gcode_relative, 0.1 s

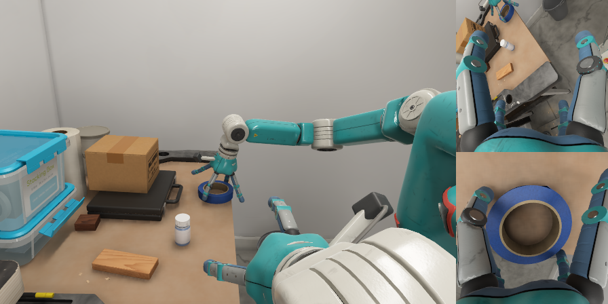R 479 -531 26, 21 -13 -97, -50 -86 0, 120, tips 0 -67 124, 93 0 112, 0 66 125, -93 0 111. L 418 60 240, -1 -81 -59, -100 1 0, 126, tips 0 73 123, 73 0 123, 0 -73 123, -73 0 123. Camera 493 325 480, -5 -93 -36, -100 3 6

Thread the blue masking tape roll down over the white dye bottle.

T1 G91 G1 X0.0 Y0.0 Z0.0 A0.0 B0.0 C0.0 S104.3
T1 M100 (thumb) 0.0 1.9 0.5
T1 M100 (middle) 0.0 -2.3 -0.3
